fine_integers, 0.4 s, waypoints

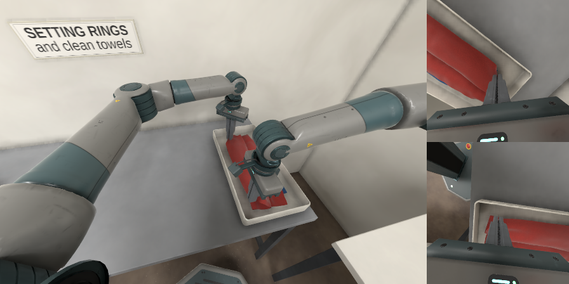R 398 -67 871, 0 0 -100, 92 40 0, 2. L 694 39 871, 1 0 -100, 36 93 0, 3. Base. Camera 138 15 1350, 72 14 -68, 18 -98 0
39835,-6656,87119,17194,26254,-5,243,69404,3895,87097,5801,30819,-26,274,0,0,0

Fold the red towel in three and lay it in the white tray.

40949,-9374,95475,17204,26258,-55,0,70500,1144,95481,5808,30816,-16,437,0,3,6
